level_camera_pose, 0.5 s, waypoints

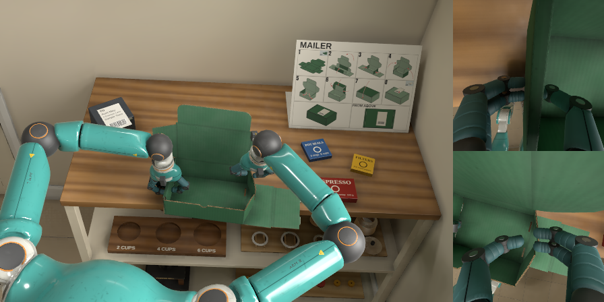R 116 1121 935, -11 92 37, 98 4 19, 13, tips 0 -15 129, 12 15 130, -12 14 130. L -116 1216 935, 8 99 13, 99 -6 -12, 5, tips 0 11 129, 12 -11 130, -12 -12 130. Base. Camera 1234, 3 74 67, 100 -4 0
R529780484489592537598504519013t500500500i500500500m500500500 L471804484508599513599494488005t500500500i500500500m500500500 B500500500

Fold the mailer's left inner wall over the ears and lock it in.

R500780481478588543597518513006t500503499i500497500m500498500 L471805492507599514600494496001t500494497i500506497m500506497
